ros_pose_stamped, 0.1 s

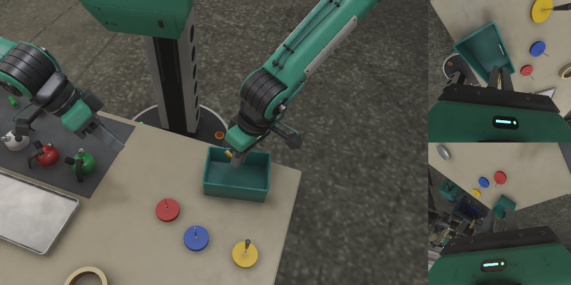R 567 101 228, 2 56 -83, -70 -59 -41, 26. L 502 353 133, 11 -17 -98, 83 -53 18, 8. Camera 925 379 791, -57 -11 -81, -19 98 0
right_pose: {position: {x: 0.5675, y: 0.1011, z: 0.2282}, orientation: {x: -0.885, y: 0.363, z: 0.103, w: 0.274}}
right_gripper: {position: 0.0261}
left_pose: {position: {x: 0.5019, y: 0.3529, z: 0.1331}, orientation: {x: 0.875, y: 0.474, z: 0.008, w: 0.100}}
left_gripper: {position: 0.0079}

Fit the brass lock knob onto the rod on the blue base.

right_pose: {position: {x: 0.5653, y: 0.1058, z: 0.2230}, orientation: {x: -0.816, y: 0.477, z: 0.154, w: 0.287}}
left_pose: {position: {x: 0.5221, y: 0.3117, z: 0.1502}, orientation: {x: 0.886, y: 0.409, z: 0.028, w: 0.216}}
left_gripper: {position: 0.0077}
